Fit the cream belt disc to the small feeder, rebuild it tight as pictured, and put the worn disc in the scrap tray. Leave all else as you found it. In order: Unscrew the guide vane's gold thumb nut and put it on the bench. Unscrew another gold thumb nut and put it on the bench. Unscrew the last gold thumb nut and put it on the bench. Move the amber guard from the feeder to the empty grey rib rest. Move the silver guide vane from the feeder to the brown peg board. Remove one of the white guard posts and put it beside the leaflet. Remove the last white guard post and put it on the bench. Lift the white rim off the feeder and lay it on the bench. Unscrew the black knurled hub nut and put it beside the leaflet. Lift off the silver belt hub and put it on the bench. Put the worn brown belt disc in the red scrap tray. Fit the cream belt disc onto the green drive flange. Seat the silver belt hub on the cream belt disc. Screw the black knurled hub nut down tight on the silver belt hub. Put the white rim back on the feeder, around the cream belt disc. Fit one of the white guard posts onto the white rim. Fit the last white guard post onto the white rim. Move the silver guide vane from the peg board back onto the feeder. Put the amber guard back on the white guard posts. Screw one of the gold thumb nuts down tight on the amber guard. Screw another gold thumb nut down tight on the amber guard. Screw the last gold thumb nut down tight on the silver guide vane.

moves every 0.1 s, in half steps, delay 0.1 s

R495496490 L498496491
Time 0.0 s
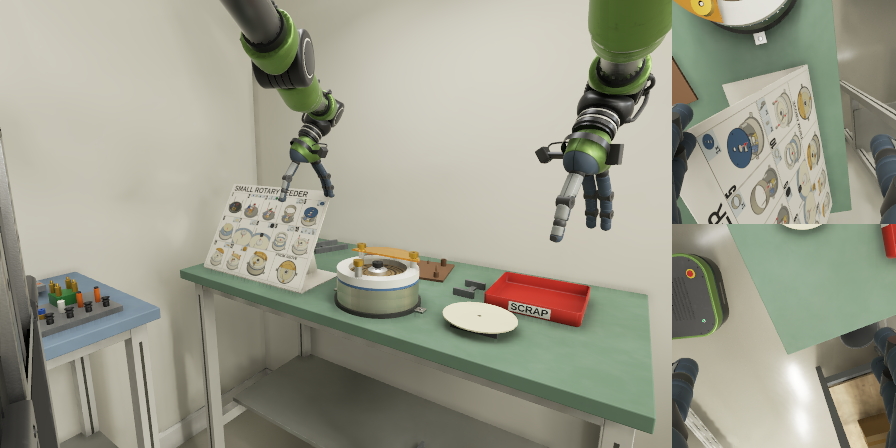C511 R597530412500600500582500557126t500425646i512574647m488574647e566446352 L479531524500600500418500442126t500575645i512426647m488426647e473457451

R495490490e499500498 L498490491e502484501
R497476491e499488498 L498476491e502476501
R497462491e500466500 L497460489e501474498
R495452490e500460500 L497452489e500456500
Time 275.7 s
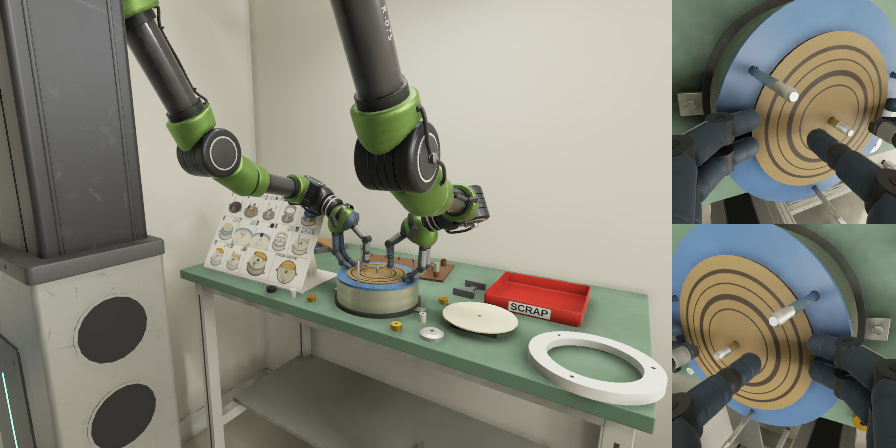C511 R537573489466590526572543446035t500474645i512526647m488526647e520501401 L512573508534590474572457446035t500526645i512474647m488474647e431501468

Ri500500501m500500501 Lm500501500
hold
Li500501500
R494504498i500499501m500499501 L501500496m500502500
R494498498 L501496496i500502500
R494492498i500498500m500498500 L501490496
R494486498 L501482498
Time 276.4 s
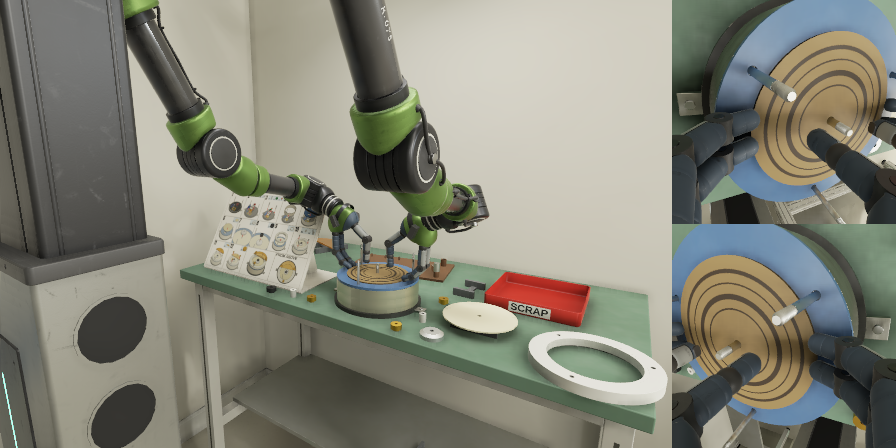C511 R537573490466590526572543446035t500474645i512527648m488527648e519501401 L513573508534590474572457446035t500526645i512474647m488474647e431501468

R496478499502500501500 L499476498m500503499
R496472499i500497499m500497499 L499472496i500504499m500504499
R496466499m500496499 L499466496
R496460499i500496499 L499460496m500505499
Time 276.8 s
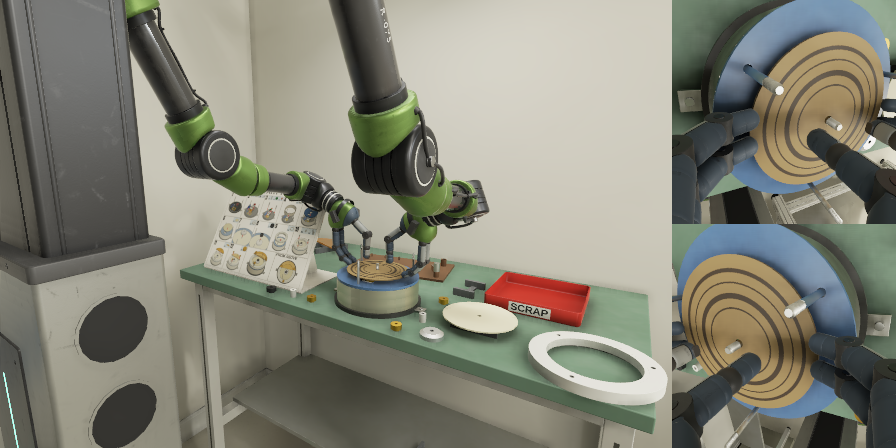C511 R537570490466590526572543446036t500474645i512527648m488527648e518502399 L513569508534590474572457446036t500526645i512473647m488473647e430502466

R498452499m500495498 L499452498i500504499
R498444499i500495498m500494498 L501444498i500505499
R496438499 L501438498m500506499
R496436499i500495498 L501438498
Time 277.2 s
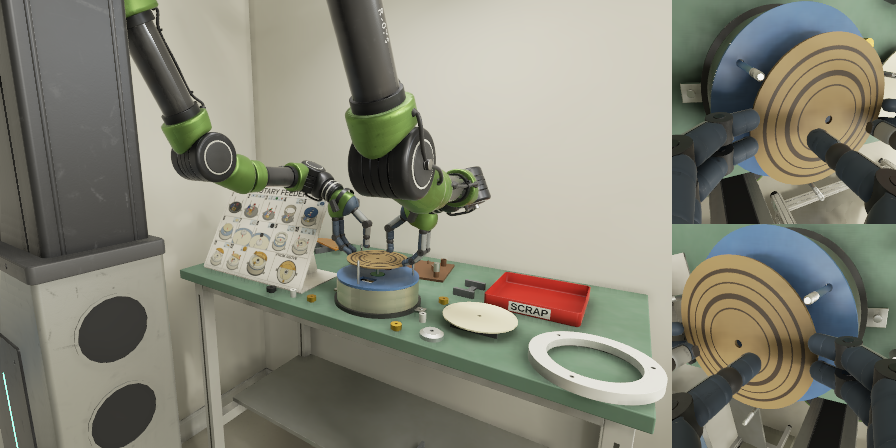C511 R537562489466590526572543446035t500474645i512526647m488526647e517503398 L513562508534590474572457446035t500526645i512474647m488474647e429503465

R496442499i500495499m500494499 L499442496i500505498
R496450499 L499450496i500506498m500506498
R496464499 L501462496m500506498
Ri500495499 Lm500506498
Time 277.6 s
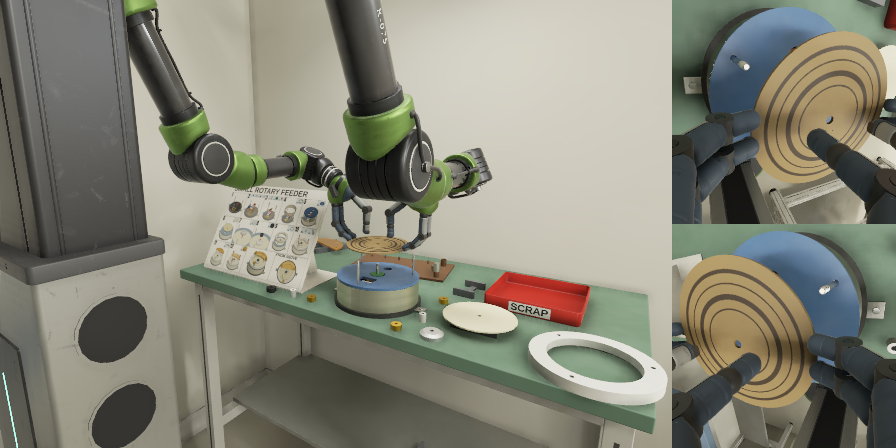C511 R537553489466590526572543446035t500474645i512526647m488526647e516504397 L512553508534590474572457446034t500526645i512475646m488474647e428504464

R496490501m500493498
Ri500494499 Li500505499m500506499
hold
hold
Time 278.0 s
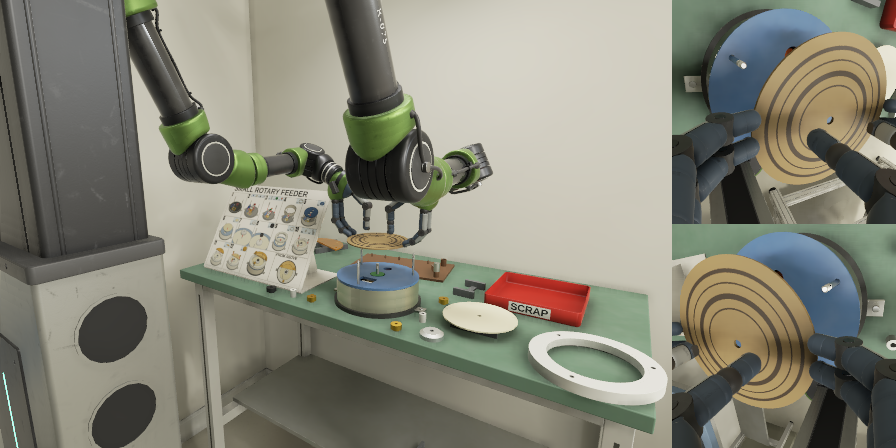C511 R537551489466590526572543446035t500474645i512526647m488526647e516504397 L512551508534590474572457446034t500526645i512475646m488474646e428504464

Ri500494499m500492499 Li500506499
Lm500507498 B504495500
B511487500
R500500500m500492498 B519477500
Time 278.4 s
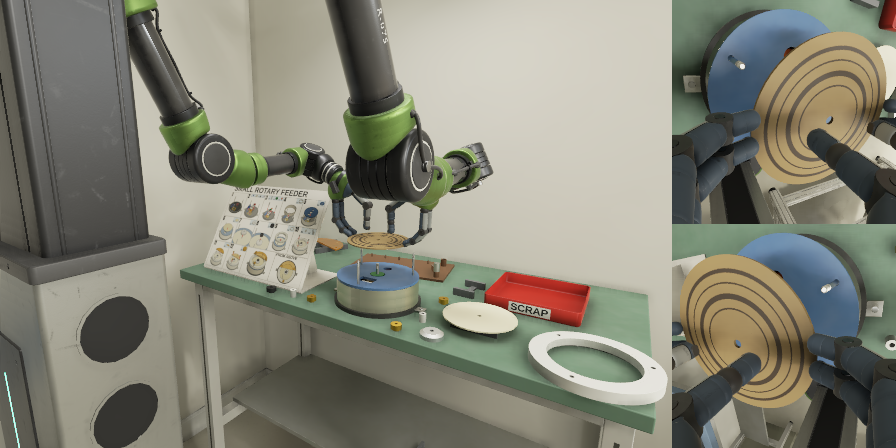C511 R538551489466590526572543446035t500474645i512526647m488526647e517504397 L513551508534590474572457446035t500526645i512474646m488474647e429504464

Ri500493499 B526469499
Lm500508498 B532461498
Rm500492498 Li500507499m500508499 B537455498
Ri500493498 B540451499
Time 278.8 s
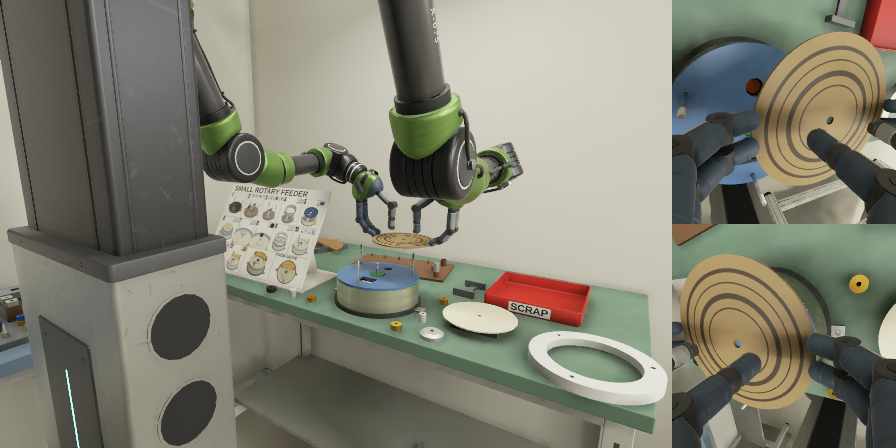C511 R557551490466590526572543445034t500474645i512525647m488526647e533504397 L532551509534590474572457445034t500526645i512475647m488474646e445503465

Rm500491498 B542449499
B543448499
B542449499
B539453499
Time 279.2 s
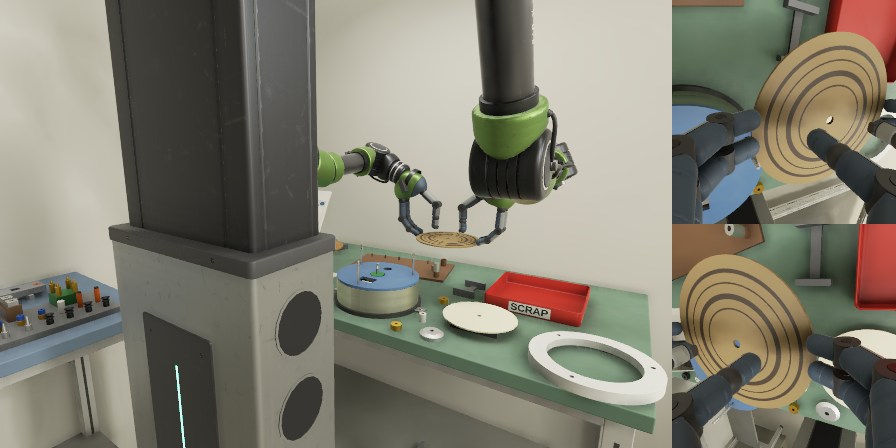C511 R586551491466590526572543445034t500474645i512525647m488525647e560504398 L561551510534590474572457445034t500526645i512475647m488474647e473504466

Lm500509498 B535458499
B530464499
Rm500492497 B524471499
B516480499
